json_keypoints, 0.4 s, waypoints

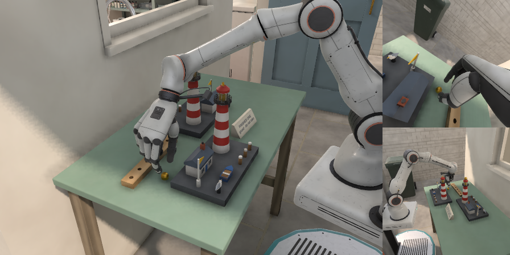R 524 398 62, -1 -1 -100, -17 98 0, 22, tips 22 35 176, 22 94 178, 9 62 104, -14 57 93, -30 56 83. Base. Camera -68 939 666, 57 -64 -51, -76 -65 -2
{"arm": {"points": [525.7, 398.5, 182.1, 528.1, 377.0, 62.2, 520.7, 418.7, 62.0], "thumb": [21.5, 34.6, 176.0], "index": [22.0, 94.5, 177.5], "middle": [8.8, 62.0, 104.1], "ring": [-13.8, 57.4, 92.7], "little": [-30.1, 55.8, 83.4]}, "base": [0.0, 0.0, 0.000]}

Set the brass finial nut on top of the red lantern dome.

{"arm": {"points": [526.0, 397.8, 172.9, 529.1, 376.2, 52.8, 521.6, 419.6, 52.9], "thumb": [21.5, 34.4, 176.6], "index": [21.9, 98.5, 178.1], "middle": [8.5, 62.0, 105.9], "ring": [-14.1, 57.2, 93.1], "little": [-29.8, 55.6, 85.0]}, "base": [0.0, -0.1, 0.000]}
